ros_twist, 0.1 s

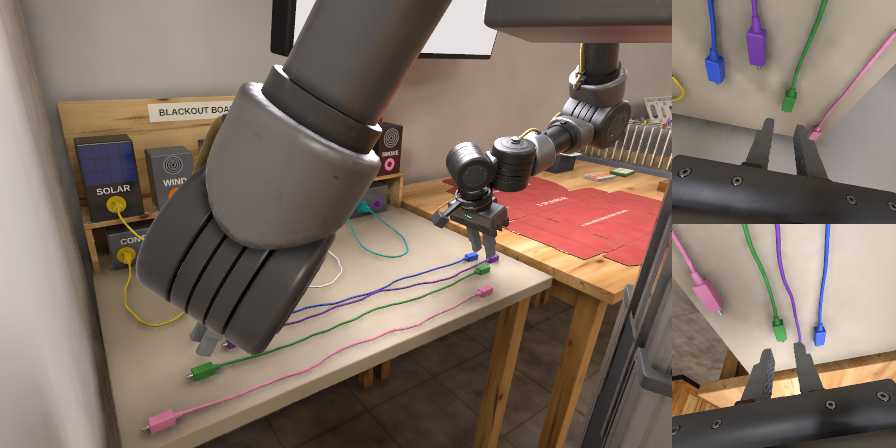R 162 -311 60, -19 -36 -91, 89 -46 0, 25. L 450 211 61, 27 46 -85, -87 50 0, 25. Base. Camera 59 544 437, 44 -81 -38, -88 -48 2

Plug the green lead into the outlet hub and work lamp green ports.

right_twist: {linear: {x: -0.006, y: -0.001, z: -0.040}, angular: {x: 0.00, y: -0.04, z: -0.09}}
right_gripper: {position: 0.025}
left_twist: {linear: {x: 0.002, y: 0.001, z: -0.041}, angular: {x: -0.01, y: 0.04, z: 0.05}}
left_gripper: {position: 0.025}
cmd_vel: {linear: {x: 0.000, y: 0.000}, angular: {z: 0.00}}
